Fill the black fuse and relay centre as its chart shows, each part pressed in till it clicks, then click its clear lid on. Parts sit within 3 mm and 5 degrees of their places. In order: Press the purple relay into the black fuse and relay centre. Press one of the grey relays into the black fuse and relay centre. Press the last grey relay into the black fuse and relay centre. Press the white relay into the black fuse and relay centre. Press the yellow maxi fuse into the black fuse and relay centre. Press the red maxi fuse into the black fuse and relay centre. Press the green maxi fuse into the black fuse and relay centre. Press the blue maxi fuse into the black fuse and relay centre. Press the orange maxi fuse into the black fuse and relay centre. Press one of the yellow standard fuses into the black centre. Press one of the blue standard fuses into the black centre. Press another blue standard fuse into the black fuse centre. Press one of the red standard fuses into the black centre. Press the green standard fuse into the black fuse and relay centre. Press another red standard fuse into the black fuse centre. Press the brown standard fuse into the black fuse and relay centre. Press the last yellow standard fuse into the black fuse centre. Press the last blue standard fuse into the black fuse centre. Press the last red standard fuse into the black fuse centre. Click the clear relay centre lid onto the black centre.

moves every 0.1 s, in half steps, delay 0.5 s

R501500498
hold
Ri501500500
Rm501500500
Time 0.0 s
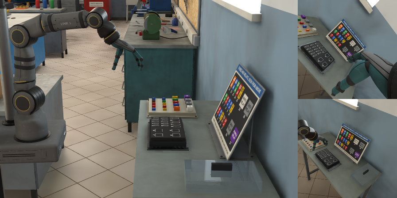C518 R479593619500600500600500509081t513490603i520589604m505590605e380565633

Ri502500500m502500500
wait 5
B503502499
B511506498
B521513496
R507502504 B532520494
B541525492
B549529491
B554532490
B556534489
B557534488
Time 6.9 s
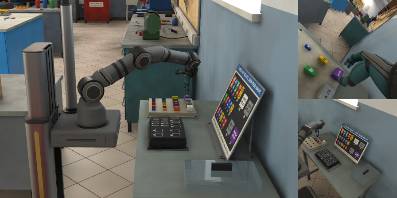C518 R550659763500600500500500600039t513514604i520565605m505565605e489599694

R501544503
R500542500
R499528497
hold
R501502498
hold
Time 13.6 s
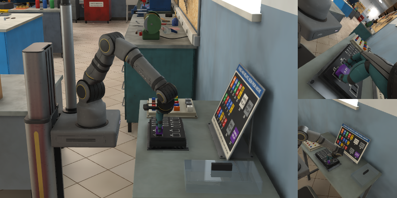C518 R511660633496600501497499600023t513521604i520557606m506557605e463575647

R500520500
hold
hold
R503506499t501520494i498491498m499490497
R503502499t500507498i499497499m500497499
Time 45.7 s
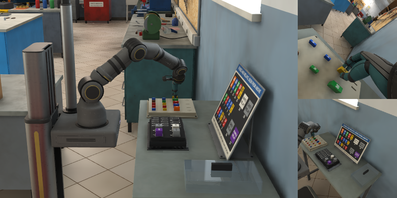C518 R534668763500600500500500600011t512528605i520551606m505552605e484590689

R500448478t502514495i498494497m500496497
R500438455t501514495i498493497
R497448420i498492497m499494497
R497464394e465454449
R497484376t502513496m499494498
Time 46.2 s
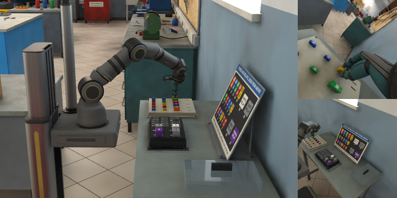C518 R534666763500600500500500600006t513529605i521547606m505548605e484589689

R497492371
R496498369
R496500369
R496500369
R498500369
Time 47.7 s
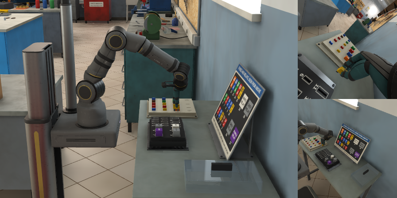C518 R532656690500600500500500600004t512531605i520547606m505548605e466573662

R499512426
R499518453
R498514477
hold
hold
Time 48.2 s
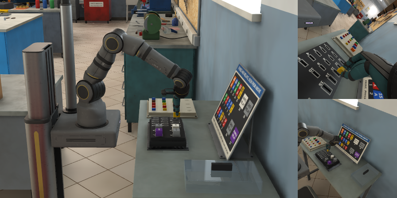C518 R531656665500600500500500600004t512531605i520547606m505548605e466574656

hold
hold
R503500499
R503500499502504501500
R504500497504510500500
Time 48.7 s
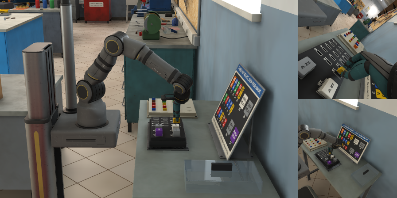C518 R530658657500600500500500600004t512531605i520547606m505548605e467576652

R502504496504514500500
R502510496504510500500
R501514498
R500514500
R500510500
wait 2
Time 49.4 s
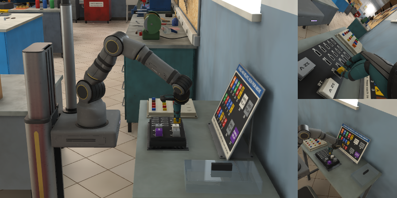C518 R531659657500600502505498600004t512531605i520547606m505548605e467576652

hold
R500506500t504520492i498490496m500491495
R500508500t505526488i497486494m500488493
R500514500t505526487
R501520498t504527487i496486494m499488494
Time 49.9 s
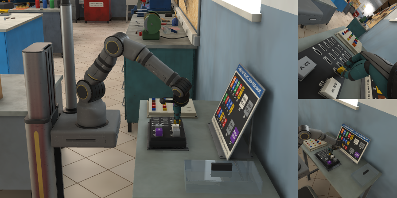C518 R531661657500600503506497600004t512531605i520547606m505548605e468577651

R501522498m497488494
R501522498
R501520498
hold
hold
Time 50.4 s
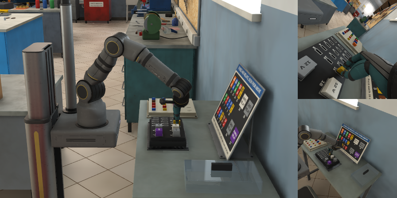C518 R531662657500600503506497600003t513531604i521546606m507547604e468577651

R503508499t505520492i500487495m501490496
R503502499t502507498i500496499m501497499
Rt500499500i499501500m500501500
R501500498i499501500
R501494498t500499500i499502500m499502500
R502486501t500498500i499502500m499502500
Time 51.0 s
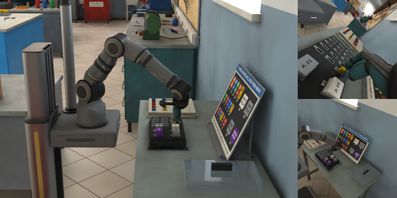C518 R530663657500600503506497600003t511532604i517547606m503548605e469578650

R502470510t500495500i499506500m500505500
R502460523498498499500t501495500i501505499m501505500
R503464557t501497500i502503499m502502500
R503476589t502498500i503501500
R504490614500498500500t501498500i502502500m501501500
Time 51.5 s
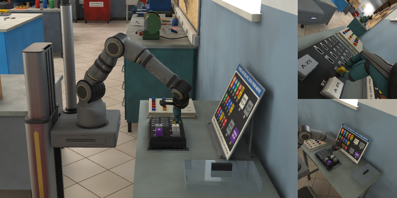C518 R531663657500600503506497600008t511529604i518549606m503550605e469577650

R506496623500498500500
R506498628
R505500630500498500500
R503498629500498500500
R504500627500496500500
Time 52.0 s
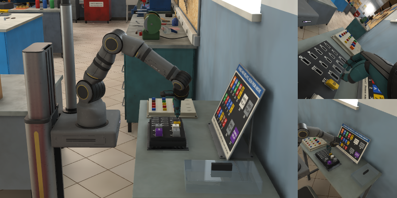C518 R531656667500600502505498600017t512525604i519554606m505554605e466574655

R504500627
R506500628500498500500
R504498627500498500500
R504500627
R504504627500498500500
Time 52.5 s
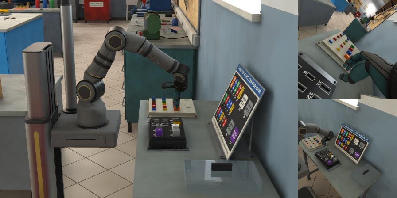C518 R532656696500600501504499600020t512523604i520556605m505556605e466573662

R504512623
R503530602501498498500
R503548575501498498500
R502554541
R503548517500498500500
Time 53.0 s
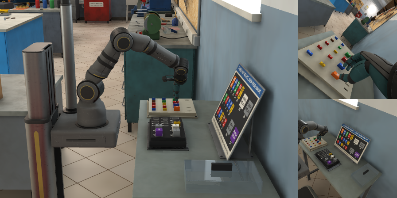C518 R534656724499600501502499600020t512523604i520556605m505556605e471575670

R501530503
hold
hold
hold
R499500497t500503500i500497500m500497500
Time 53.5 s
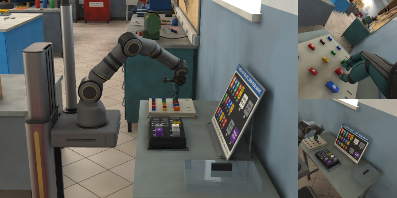C518 R534664742499600500500500600020t512523604i520556605m505556605e479581677

R499502497501500498500t500505500i500495500m500495500
Rt500505500i500495500
R501502498t500505500i500495500m500495500
Rt500505500i500495500m500495500
R501498498i500495500m500495500
R501482498t501500500i500494500
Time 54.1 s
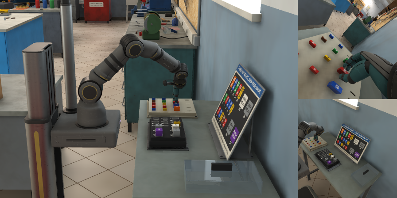C518 R534667743499600500500500600019t512523604i520555605m505555605e481583678

R500464496t501505498i499498499m500498499
R500438487t501510497i499497498m500497498
R498422472t501515494i499496497m500496497
R499424439t501513495
R497440407t501513496i499494498m500494497e453464472
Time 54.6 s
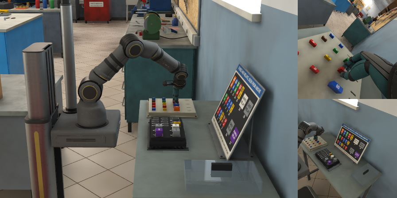C518 R534668743500600500500500600007t512529605i520548606m505548606e481583678

R496464382t501511496i498493498
R494482372
R494494368
R494498368
R494500368
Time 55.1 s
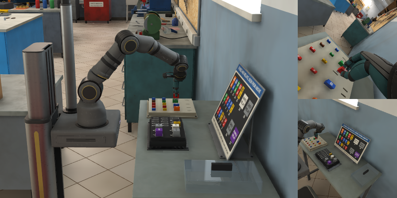C518 R534655738500600500500500600005t513531604i520548605m505548605e475578675

R496500369
R496502369
R496502369
R494502368
R495504370
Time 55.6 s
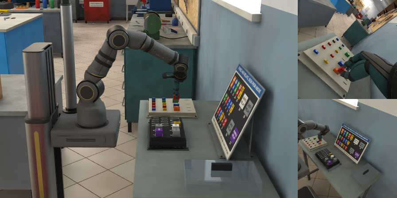C518 R533650711501600501500499600005t513531604i520548605m506548605e466572668

R495516384
R497530403
R498538436
R499538466
R500526487
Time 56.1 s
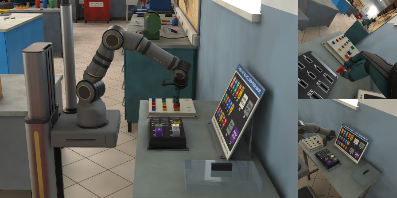C518 R531651683500600501500499600005t513531604i520548605m506548605e464572661

R500514496
hold
hold
hold
hold
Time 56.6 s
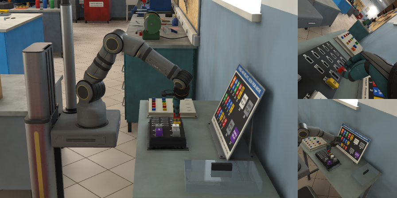C518 R531657664500600501500499600005t513531604i520548605m506548605e467575655

hold
hold
R499500502
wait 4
R502500496506500501500
R503502495510500503500
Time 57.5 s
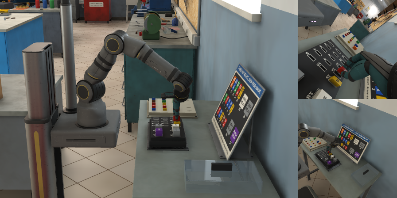C518 R530658663500600500500500600005t513531604i520548605m506548605e467575655

R503508495510500503500
R502514496
R501514498
R500512500
R500508500
hold
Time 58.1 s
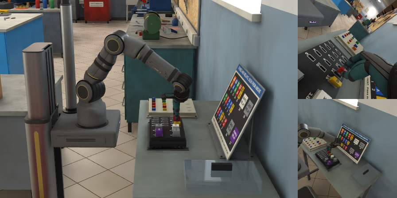C518 R531658663500600503500497600005t513531604i520548605m506548605e468576654

hold
hold
R500506500t502518493i499491496m499491495
R500508500t503524489i498487494m499488493
R500514500t503525489m499488494
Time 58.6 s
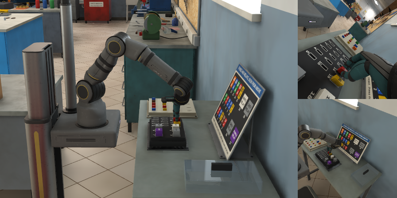C518 R531661663499600505500495600004t513531604i520548605m506548605e469577653

R500520500i497488495
R500522500
R500522500
R503520499
hold
R500514500
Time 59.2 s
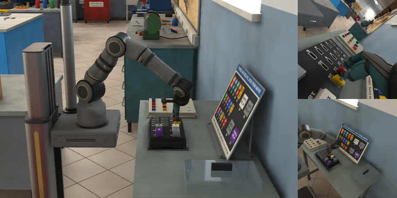C518 R531662663499600505500495600003t513531604i521547605m507547604e469577652

hold
hold
R500508500t502519492i498491496m498491496
R500504500t501507498i499497499m499497499
R500502500t500499500i500501500m500501500
R500500500t500499500i500501500
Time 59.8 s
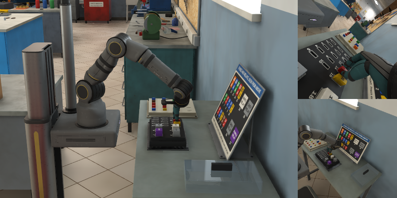C518 R531663663499600505500495600003t513531604i520547605m507547604e470578652

R500496500t500498500i500502500m501502500
R502486501t500498500i500502500m501502500
R502472510t500496500i500504500m501504500
R501460525t500496500i500503500
R501464561498500499500
R502476595i500502500m499502500
R503488620t500498500i500503500m498503500
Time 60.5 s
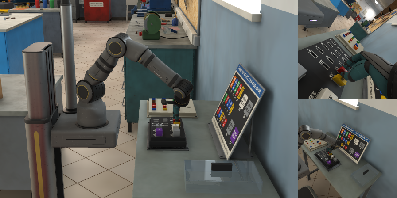C518 R531663663499600505500495600008t513529604i520549605m507549605e470578652

R505494630
R506498632498500499500
R505500634
R505500634
R503498633500500500500
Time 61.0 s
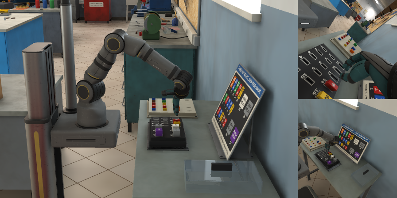C518 R531656675499600504500496600016t513525604i520553605m508553605e467574656

R504498631498500499500
R504498631m499500500
R506500632
R506500632
R504504631498500499500
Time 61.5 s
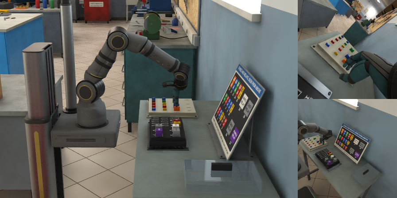C518 R532656704499600503500497600019t513523604i520555605m506555605e468573664

R504510627
R504530609
R504550582
R504556547499500497500
R502550519
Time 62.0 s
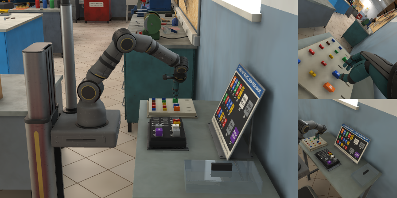C518 R533656733499600502499498600020t513523604i520555605m505556605e473576673

R501530503
hold
hold
hold
R501500498
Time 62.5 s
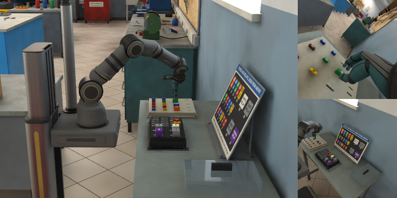C518 R534664753499600500499500600020t513523604i520555605m505556605e481584683

hold
Rt500505500i500495500m500496500
R499502497
Ri500495500m500496500
Rt500504500i500495500m500496500
R501500498t500504500i500495500m500496500
Rt500504500i500495500m500496500
R501490498t500499500i500499500m500496500
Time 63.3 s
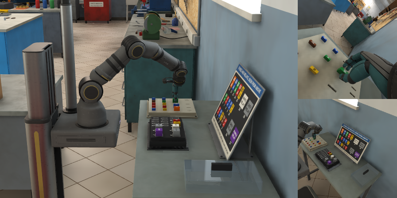C518 R534667753500600500499500600018t513524604i520555605m505555605e482586684

R501474498m500495500
R500448491t500506498i499497498m500499499
R500424478t501512496i499494498m500499498
R498418450t501516495i498493498m500498498
R498430414t502514496m500496498
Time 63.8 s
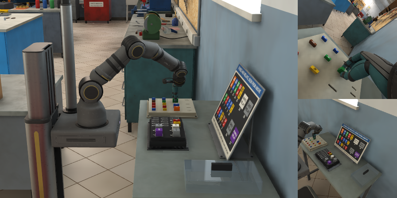C518 R534668753500600500499500600007t513529605i521548606m505549605e482586684

R496454386t502512496m500494497
R495476370e457464456
R496492364i499492497
R495498361
R495500361
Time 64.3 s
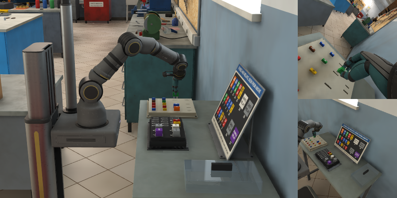C518 R534657750500600500499500600005t512530604i521547605m505548605e478581681

R495500361499500502500
R494500363
R495502361
R495502361
R495504361
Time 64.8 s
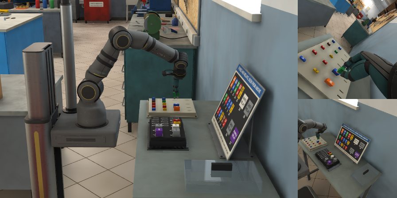C518 R533651723501600500499500600004t512530604i521546606m506548605e468573672

R495510370
R497522385
R498532414
R499540448
R499534475
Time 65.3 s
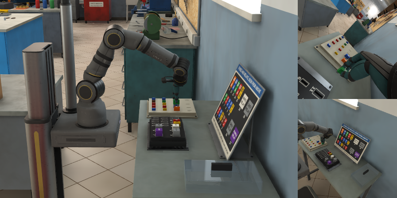C518 R532651693500600500500500600004t512530604i521546606m506548605e464571664

R500522491
Rt503512496
hold
hold
R501500498506512501500
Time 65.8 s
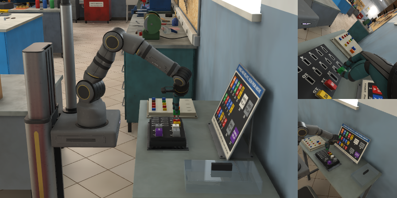C518 R531656671500600500499500600004t512530604i521546606m506548605e466573658

R502504496512520504500
R500510496512518504500
R499514497
R500514500
R500512500
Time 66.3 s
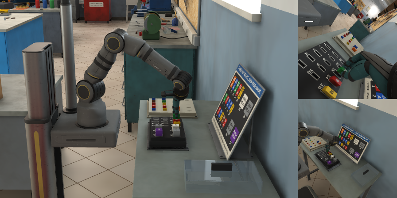C518 R531658670500600500499500600004t513530604i521546606m506548605e467574657

hold
hold
hold
R501506498t504515495i497492497m499494498
R501508498t505523490i497488495m499490495
